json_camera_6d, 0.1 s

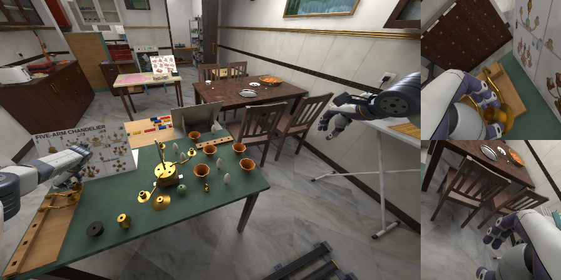R 417 -29 505, 2 71 70, 17 -70 70, 34, tips 14 23 124, 24 71 126, 6 72 125, -10 40 66, -21 39 60. L -676 223 704, -5 77 63, 94 -17 30, 16, tips 15 -30 124, 24 -62 125, 7 -61 125, -10 -40 59, -21 -40 54. Base. Head 0 40. Camera 1478, 0 -77 -64
{"right": {"position": [0.417, -0.029, 0.505], "rotation": [-0.986, -0.106, 0.131, 0.167, -0.696, 0.699], "gripper": 0.034, "thumb": [0.014, 0.023, 0.124], "index": [0.024, 0.071, 0.126], "middle": [0.006, 0.072, 0.125], "ring": [-0.010, 0.040, 0.066], "little": [-0.021, 0.039, 0.060]}, "left": {"position": [-0.676, 0.223, 0.704], "rotation": [-0.338, -0.609, 0.718, 0.939, -0.174, 0.295], "gripper": 0.016, "thumb": [0.015, -0.030, 0.124], "index": [0.024, -0.062, 0.125], "middle": [0.007, -0.061, 0.125], "ring": [-0.010, -0.040, 0.059], "little": [-0.021, -0.040, 0.054]}, "base": [0.000, 0.000, 0.000], "head": [-0.002, 0.693]}

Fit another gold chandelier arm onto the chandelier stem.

{"right": {"position": [0.417, -0.029, 0.505], "rotation": [-0.986, -0.106, 0.130, 0.167, -0.696, 0.698], "gripper": 0.034, "thumb": [0.015, 0.023, 0.124], "index": [0.024, 0.072, 0.126], "middle": [0.006, 0.072, 0.125], "ring": [-0.010, 0.041, 0.065], "little": [-0.021, 0.039, 0.060]}, "left": {"position": [-0.677, 0.215, 0.697], "rotation": [-0.338, -0.611, 0.715, 0.937, -0.147, 0.317], "gripper": 0.001, "thumb": [0.017, -0.048, 0.119], "index": [0.022, -0.054, 0.123], "middle": [0.006, -0.053, 0.122], "ring": [-0.010, -0.041, 0.057], "little": [-0.021, -0.041, 0.052]}, "base": [0.000, 0.000, 0.000], "head": [-0.002, 0.693]}
